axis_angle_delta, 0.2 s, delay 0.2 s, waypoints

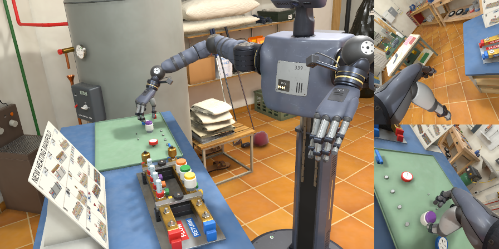R 253 -677 84, 1 1 -100, 100 1 1, 49, tips 15 15 124, 23 78 126, 7 78 125, -10 40 66, -21 39 60. L 500 300 307, 0 0 -100, -100 0 0, 96, tips 15 12 123, 21 -106 124, 4 -106 125, -13 -107 122, -28 -104 102. Base. Camera 1231 609 682, -64 -67 -38, -70 71 -8

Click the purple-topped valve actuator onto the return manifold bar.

right position: -0.3 -0.5 -0.5; rotation: -0.86 0.52 -0.05 0.3; gripper: 4.8; thumb: 0.0 0.0 0.0; index: 0.1 0.0 0.0; middle: 0.0 0.0 0.0; ring: 0.0 0.0 0.0; little: 0.0 0.0 0.0
left position: 0.0 0.0 0.0
base: 0.0 0.0 0.0
